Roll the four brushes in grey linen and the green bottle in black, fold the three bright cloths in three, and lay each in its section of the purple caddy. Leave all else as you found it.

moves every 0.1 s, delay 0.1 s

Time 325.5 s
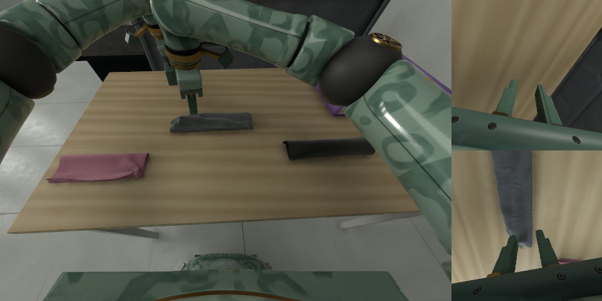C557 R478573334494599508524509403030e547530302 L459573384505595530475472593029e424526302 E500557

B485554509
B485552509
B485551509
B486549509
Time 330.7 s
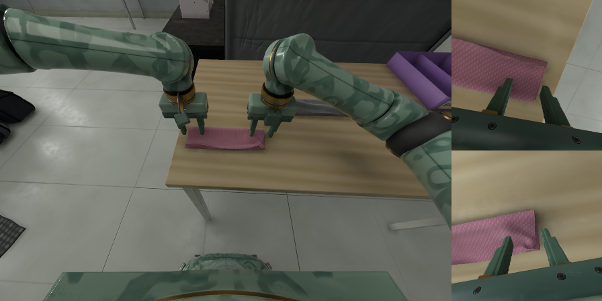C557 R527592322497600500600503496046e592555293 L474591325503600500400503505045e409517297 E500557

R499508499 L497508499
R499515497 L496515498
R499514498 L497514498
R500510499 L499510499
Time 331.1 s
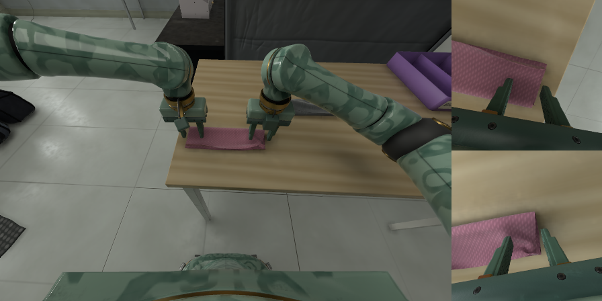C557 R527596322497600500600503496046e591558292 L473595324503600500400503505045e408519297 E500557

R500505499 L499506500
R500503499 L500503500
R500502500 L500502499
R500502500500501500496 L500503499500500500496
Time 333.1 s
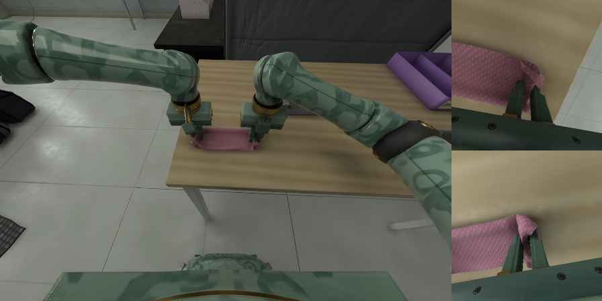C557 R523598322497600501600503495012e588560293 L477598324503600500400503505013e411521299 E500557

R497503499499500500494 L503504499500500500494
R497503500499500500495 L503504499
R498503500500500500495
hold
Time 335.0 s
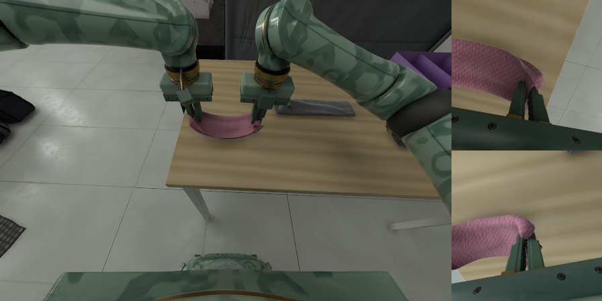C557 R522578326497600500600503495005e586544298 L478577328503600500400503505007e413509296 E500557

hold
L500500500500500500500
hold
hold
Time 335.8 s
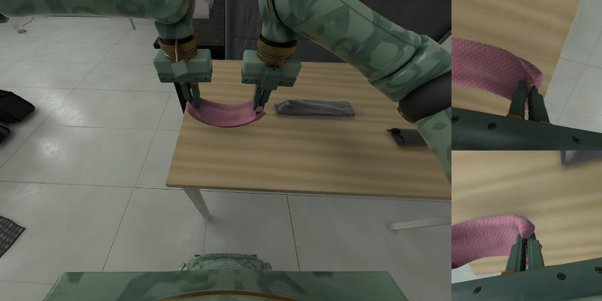C557 R522570328497600501600503495005e586537299 L478569330503600500400503505007e414506295 E500557

B503488496
B505484495
B507480494
B508477493
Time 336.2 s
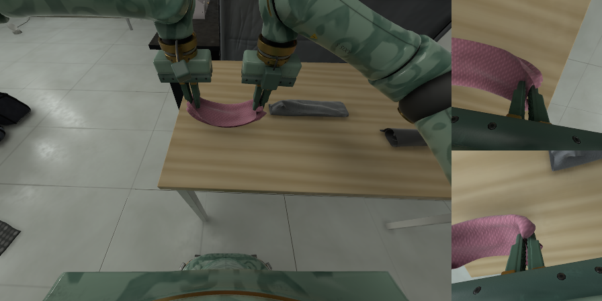C557 R522570328497600501600503495005e586537299 L478569330503600500400503505007e414506295 E500557

B508473493
B509470492
B510467490
B511464489
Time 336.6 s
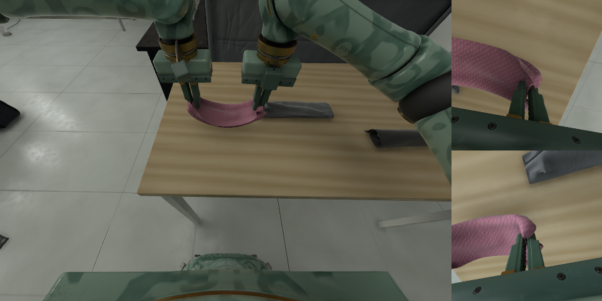C557 R522570328497600501600503495005e586537299 L478569330503600500400503505007e414506295 E500557

B512461489
B513458488
B514455487
B515452486
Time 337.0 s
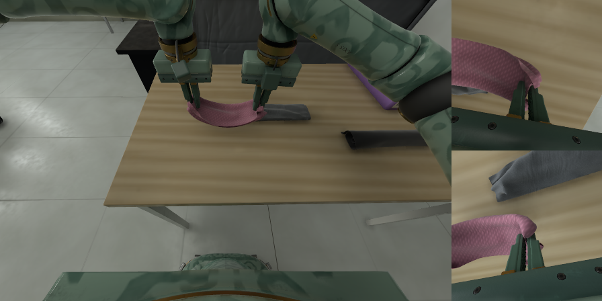C557 R522570328497600501600503496005e589537299 L478570330503600500400503505007e417506297 E500557

B516450486
B516449485
B516447485
B517444484
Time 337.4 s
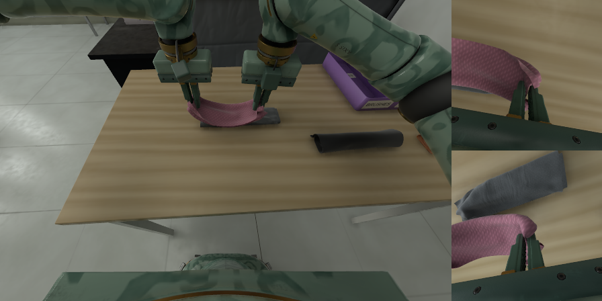C557 R522570328497600500600503496005e589537299 L478570330503600500400503505007e418506297 E500557

B517443483
B518441483
B518440483
B519439483
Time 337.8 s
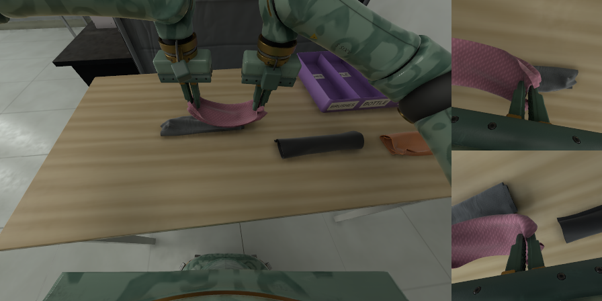C557 R522570328497600500600503496005e586537299 L478570330503600500400503505007e414506295 E500557

B519438482
B519437482
B519438482
B519437482
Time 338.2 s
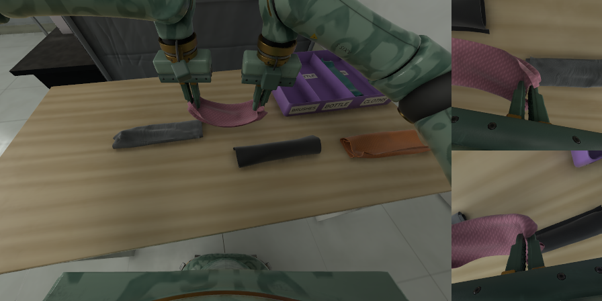C557 R522570328497600500600503496005e589537299 L478570330503600500400503505007e418506297 E500557

B519437482
B519438482
B519438482
B518439482
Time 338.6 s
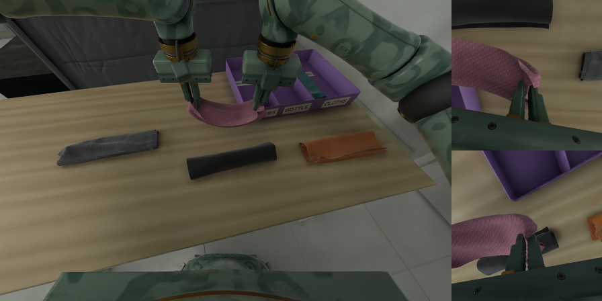C557 R522570328497600500600503496005e585537299 L478570330503600500400503505007e414506295 E500557

B518440483
B518441483
B518442483
B517444484
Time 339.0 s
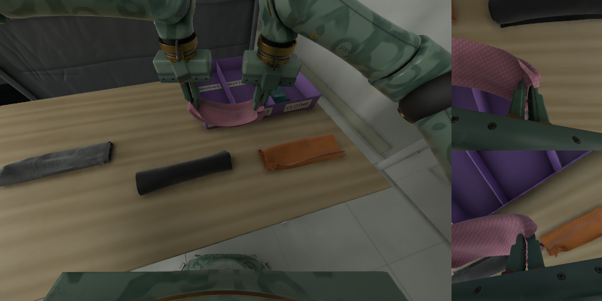C557 R522570328497600500600503496005e589537299 L478570330503600500400503505007e418506297 E500557

B516445485
B516447485
B516450485
B515453486
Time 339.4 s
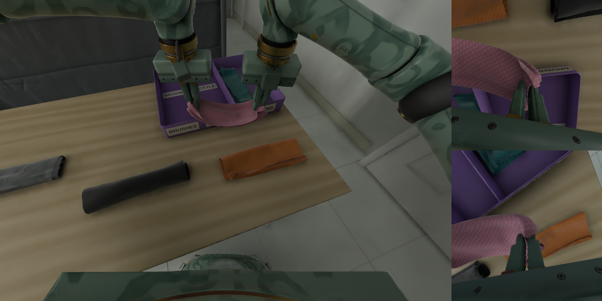C557 R522570328497600501600503496005e588538299 L478569330503600500400503505007e417506297 E500557

B514454487
B513457488
B512460488
B511463489
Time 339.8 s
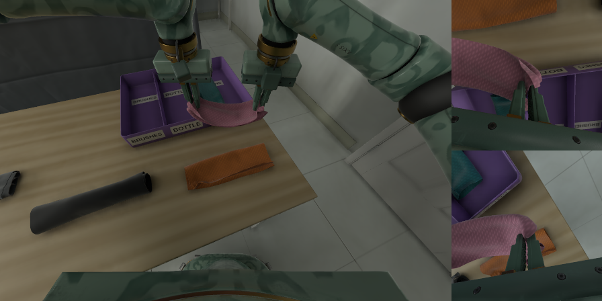C557 R522570328497600500600503496005e585537299 L478569330503600500400503505007e414506295 E500557

B511466491
B510469491
B508473492
B507477493
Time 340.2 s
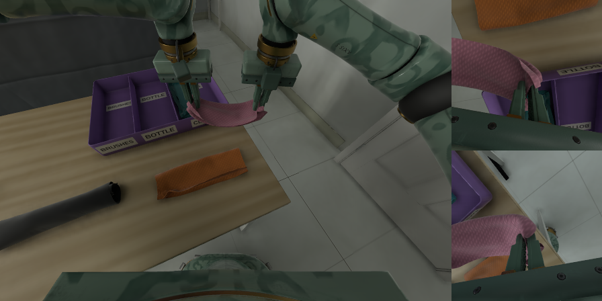C557 R522570328497600500600503496005e585537298 L478570330503600500400503505007e414506295 E500557

B507479494
B506483495
B504487496
B503490497
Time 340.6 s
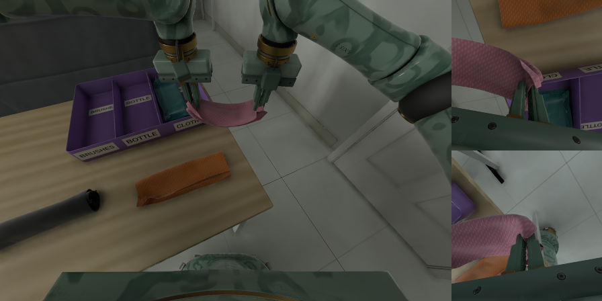C557 R522570328497600500600503496005e585537298 L478570330503600500400503505007e414506295 E500557

B502494499
hold
hold
hold
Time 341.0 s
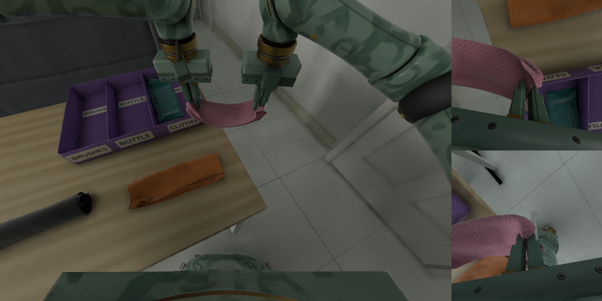C557 R522570328497600500600503496005e585537299 L478570330503600500400503505007e414506295 E500557

hold
hold
R496499501500503501500 L496499505501503501500
R492499502500506501500 L493499511502506501500
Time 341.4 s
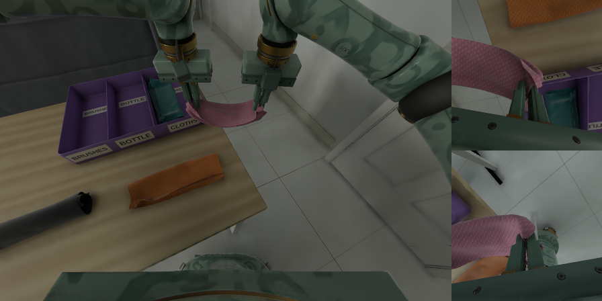C557 R522570328497600500600503496005e585537299 L478570330503600500400503505007e414506295 E500557

R490499504501507501500 L491499515503507501500
R489499505501508502500 L490500517503508502500
R487499504501509503500 L489499518504509502500
R487499505501510503500 L489499519504509502500
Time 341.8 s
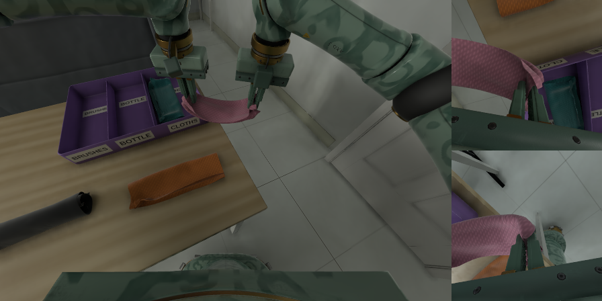C557 R518570330495600502599505486005e583537300 L475569336501600503401501515006e414508296 E500557

R485499505501510502500 L489499520504509503500
R484499505501511502500 L489500522504510503500
R483499506501511503500 L488500522505511502500
R482499507501512503500 L487500523505512502500
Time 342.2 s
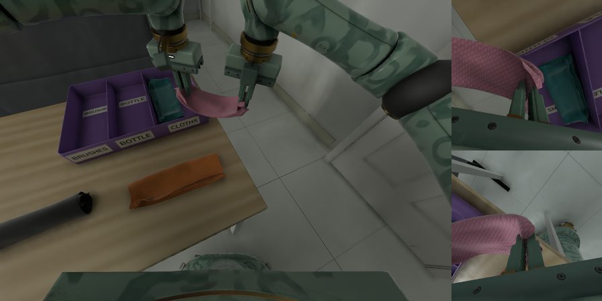C557 R511570333491600505594510468005e577537301 L469570347498600509405495531006e413512297 E500557

R481499507501512503500 L488499524505512503500
R481499507501512503500 L489500524505512503500
R480500507501512503500 L489500524505512503500
R479501507501513503500 L489501524505512503500
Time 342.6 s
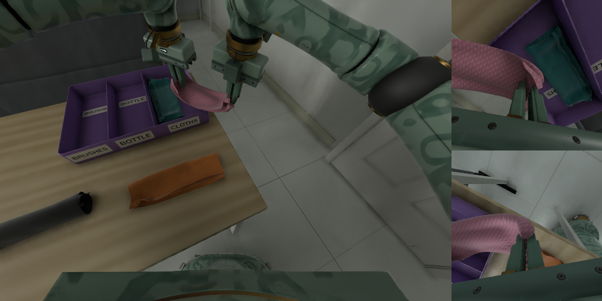C557 R504570336489599507588513454005e572536302 L465570356497599516412490546006e414515298 E500557

R479501508502513503500 L489501524505512503500
R478500508502513504500 L490501524506512503500
R478500508501512504500 L490500523506512502500
R478501508501512503500e479503500 L490501522505512502500
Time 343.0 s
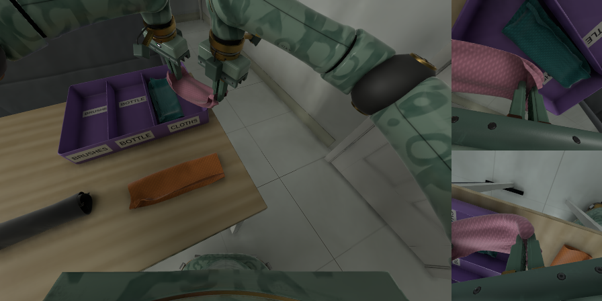C557 R493571340486598512575519437005e562536303 L460570369497597524424482562006e415520300 E500557

R478502508501512503500 L491501522505512503500
R478502508501512503500 L492502521505512503500
R479502508501512503500 L493502521505511502500
R479502509501511503500 L493502520505510502500
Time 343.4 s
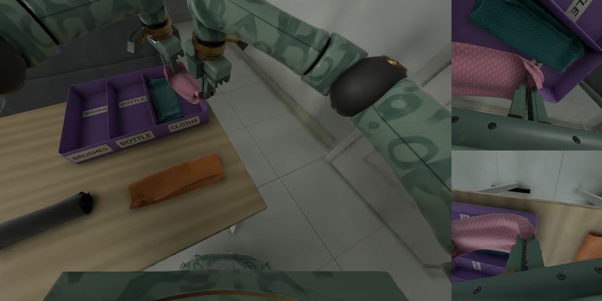C557 R484572345484597516562523425005e552537303 L456572378499595531437475574006e418524301 E500557

R480502509501510502500 L493501518505510502490
R481501508501510502500 L494501516504510502500
R482501507501510502490 L495501515504509502500
R484501507501509502500 L495501514504508502500
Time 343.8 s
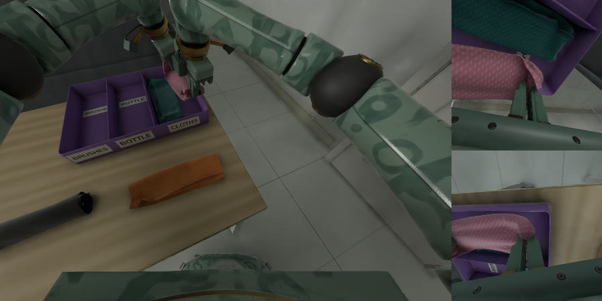C557 R476573349484597519550525417005e545536302 L453573386501593536448470580005e420526302 E500557

R486501507501508502500 L495501513504508502500
R488501505501506502500 L496501510503506501500
R492500502501503501500 L498500506502503501500
hold
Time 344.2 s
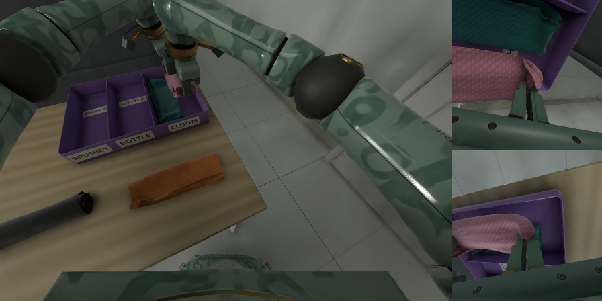C557 R470574352484596523539527412004e538535300 L452573391503592540458465584005e423528302 E500557

hold
hold
R501509500 L500509500
R502519501 L501519501
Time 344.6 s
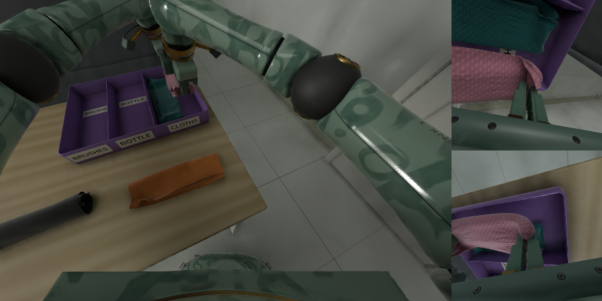C557 R469573352484596524539528412004e537535300 L451573392503591540459464584005e423528303 E500557

R502525502 L501525502
R501526501500501500500 L501525501
R500525499 L501525500
R500523499 L500522500501501500500
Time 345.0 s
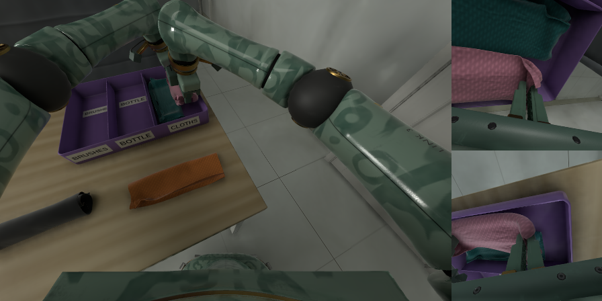C557 R469583353484596523538528412004e537540300 L452583392503591540458465584005e424533303 E500557

R500519499 L500518500
R500514499 L500514499
R500510499 L500510499
R501507500 L500507500
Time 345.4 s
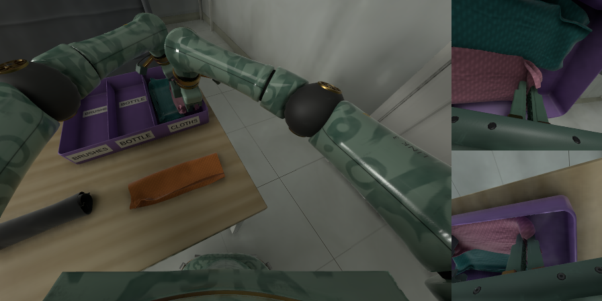C557 R469593353484596524538528412004e537546299 L452592393504591541459464584005e424539303 E500557

R501504499
R500501499
hold
hold
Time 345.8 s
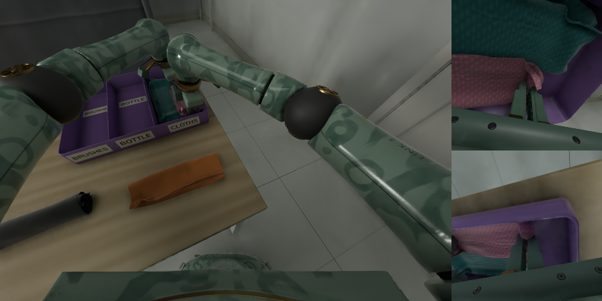C557 R469594353484596524538528412004e537547299 L452594393503591541459464584005e424539303 E500557

hold
R501499498499500500510 L499499501500500500510
R502499496498500499511 L499498502501500500511
R502499496498500499500 L499498502
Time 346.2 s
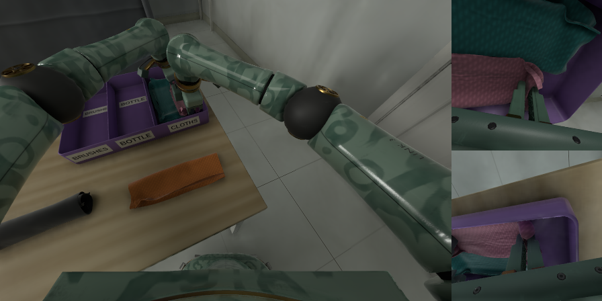C557 R470594352484596522538527412004e537546299 L452594393504591541459464584016e425539303 E500557

R501499496498500498500 L498498503502500500500
R502499495497500497500 L497499505503500500500
R503500493495500497500 L496499506504500500500e497498500
R503500493495500497500 L496498507505500500500
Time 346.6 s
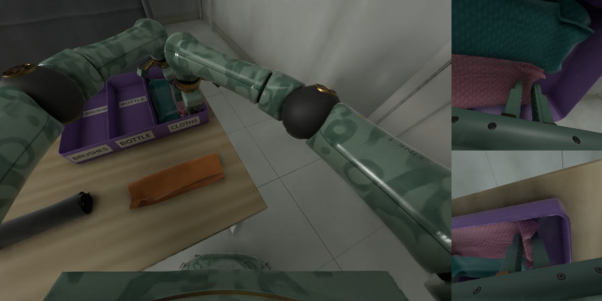C557 R471594350488598517539521410015e536546299 L450594395504589545459460582016e424539303 E500557

R503500493495500497500 L496498508505500500500
R503500493495500496500 L496499508505500499500
R503499494496500497500 L497497507505500499500
R502489495498500498500 L497489505504500500500
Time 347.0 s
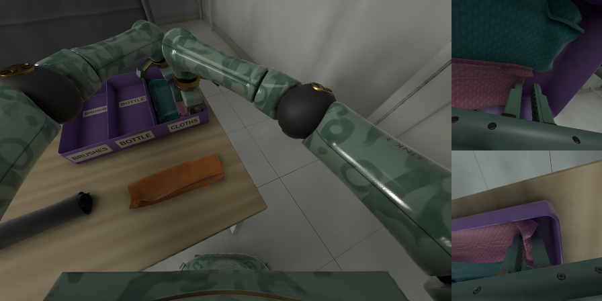C557 R472594348492599511540513409015e533544298 L449593399504586551458455579016e423539302 E500557

R502477497499500499507 L499479502502500500507
R506468497 L499470492497500500500
R510464497500500500507 L499466482493500501513
R512463497 L500465477491500501500
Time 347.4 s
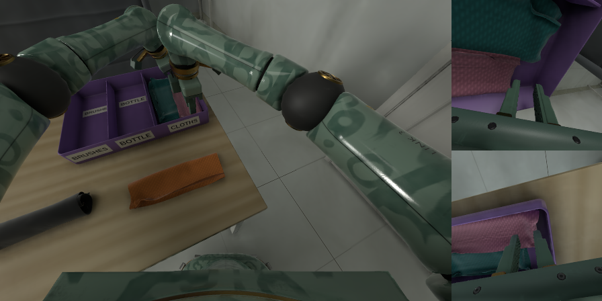C557 R473584347493599510540512409030e534540299 L448584397504587550459456580030e421536302 E500557

R511465497500499500500 L500467478491500501500
R507478498 L500479486494500500500
L500492494
hold
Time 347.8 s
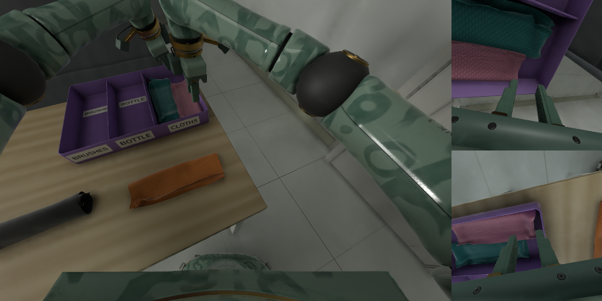C557 R477573346493599510540512409030e539534301 L448573391503591541459464584030e418528302 E500557

hold
B500500501
B497499509
R500499499 B492496525
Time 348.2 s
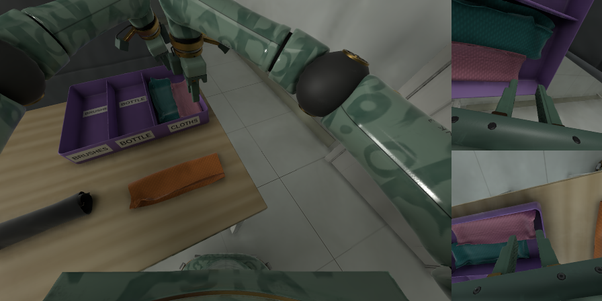C557 R477573346493599510540512409030e539534301 L448573390503591541459464584030e418528302 E500557

B487494541
B483492554
B480490563
B480489566
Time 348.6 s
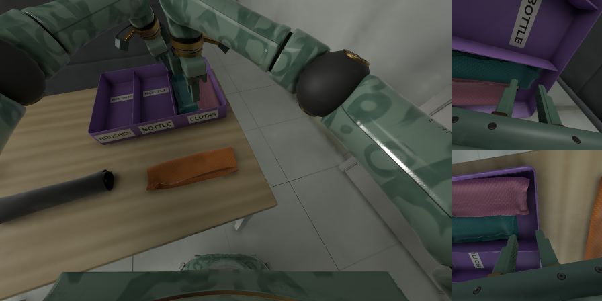C557 R477573346493599510540512409030e539534301 L448573390503591541459464584030e418528301 E500557

B480490564
B482492556
B486494545
B491496529
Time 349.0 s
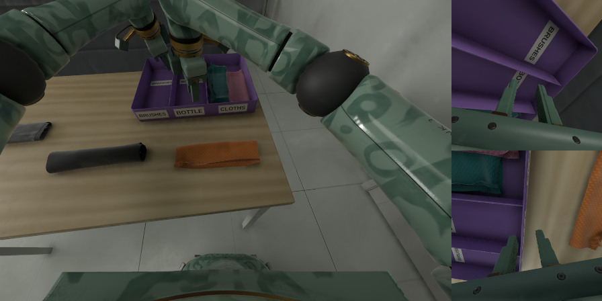C557 R477573346493599510540512409030e541534301 L448573390504591541459464584030e420528304 E500557

hold
hold
hold
hold
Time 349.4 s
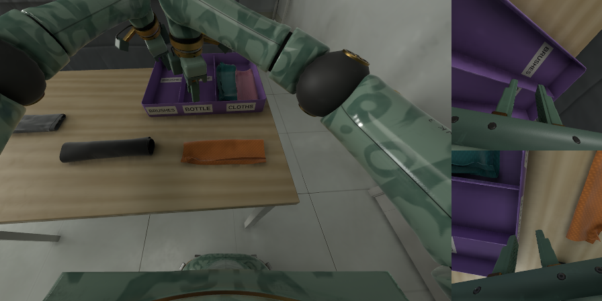C557 R477573346493599510540512409030e539534301 L448573390503591541459464584030e418528301 E500557

hold
hold
R501499499500499500503 L500499498
R506499495500496500500 L501499492499497499500
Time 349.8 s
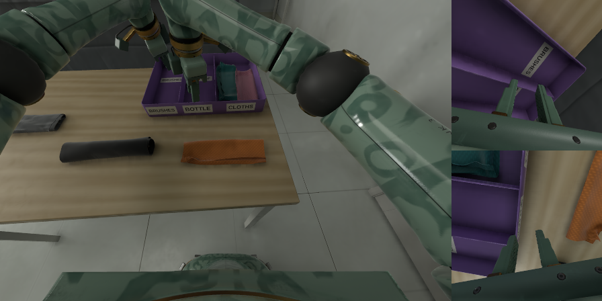C557 R477573346493599510541512409030e539534301 L448573390503591541459464584030e418528301 E500557

R512499491500493500500 L503499485498493498504
R517499488500491499500 L505499479497491498500
R519499487500490499504 L505499476496489498500
R520499486500489499500 L506499474495488498500
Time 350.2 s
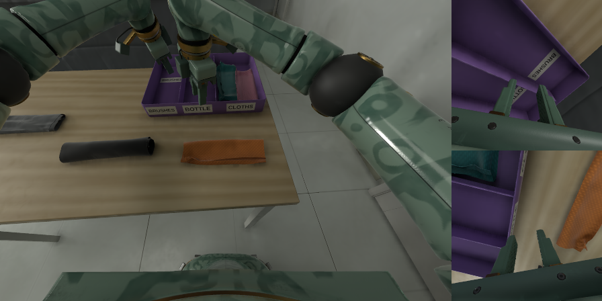C557 R482573342493599509550511414037e546535302 L449573383502592538449468580034e413527300 E500557

R521499485500488499503 L507500472495488497505
R522500485500486499500 L507500469495487497500
R523501485500486498503 L507500467495487497504
R524501484499486498500 L508502466494486497500
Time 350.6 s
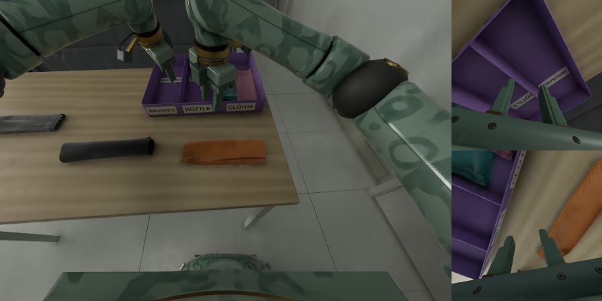C557 R492573336492599508566511426043e557538303 L452573371499595532434475571043e408525298 E500557

R524502484499485498503 L509502465494485497503e493487495
R524503484500484499500 L510503463494485497500
R523504484500484499500 L511504462494485496500
R523505484499484498500 L511505462493484496500
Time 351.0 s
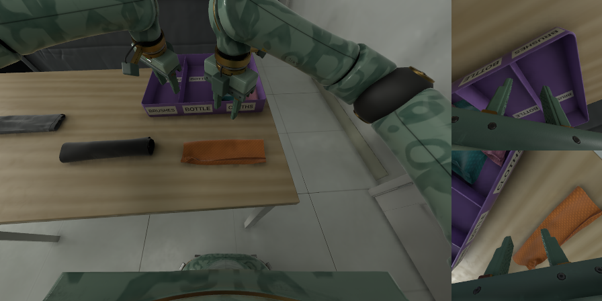C557 R502574328493600506581509442046e569541302 L456574356497597524419484556046e404520295 E500557

R522507485499485498500 L511507462493485497500
R522509486500485498500 L512508462494485497500
R521510486500485498500 L513509461494485496500
R520511486499485499500 L513510463494485496500
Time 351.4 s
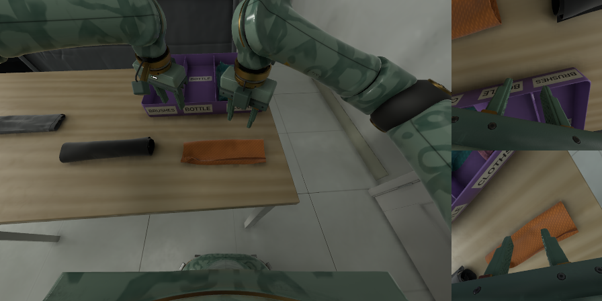C557 R512579321494600503594506465046e581545299 L461578337498599514406493534046e401517293 E500557

R518512487499486499500 L513512464494486497500
R517513488500487498500e514517491 L513513466494487497500
R516514488500487498500e512517491 L513513467495488497500
R514514489500488499500 L512513470495489497500
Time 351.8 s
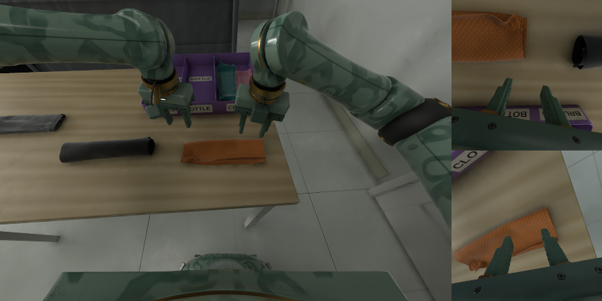C557 R520585316496600501599504486046e587553295 L467584322500600506401499515046e401516293 E500557

R513514490500490499500 L511513472495489497500
R511514491500491499500 L510513475496490498500
R509512492500492499500 L509511479497492498500
R505507495500495499500 L506506487
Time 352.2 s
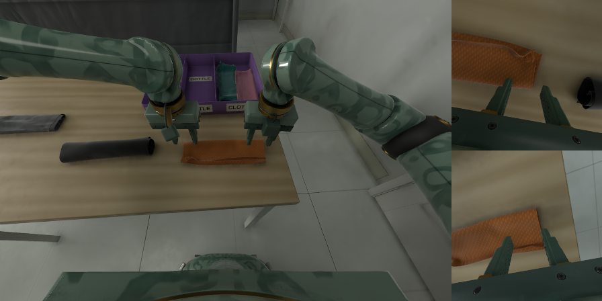C557 R524590312496600501600504499046e591557292 L471589313502600501400502501046e401517293 E500557

L502502495
R500500500 L500500499500500500500
hold
R500501500 L500501500
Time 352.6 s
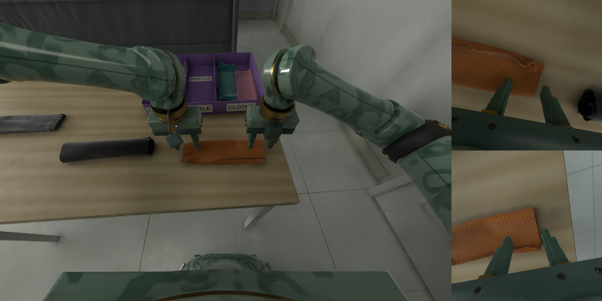C557 R525591311497600500600503501046e592559291 L472590310503600500400503499046e402517294 E500557

R500509500 L499510499
R500517501 L498518499
R500516501 L499517499
R500510500 L500511499
